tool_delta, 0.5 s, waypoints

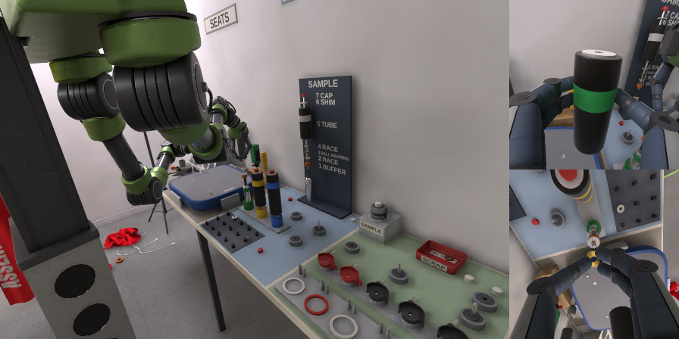R -100 356 1157, 0 100 -1, -91 0 -41, 5, tips 0 -12 145, 12 10 147, -12 11 147. L -201 304 1269, 93 0 37, 37 0 -93, 41, tips 0 30 145, 12 -28 145, -12 -29 146. Base. Camera 624, -4 34 94, 99 12 0

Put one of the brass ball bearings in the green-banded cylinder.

R502501548500500500495t500510495i500491496m500490496 L500501500501499500485t500462484i500533486m500533486 B499500500
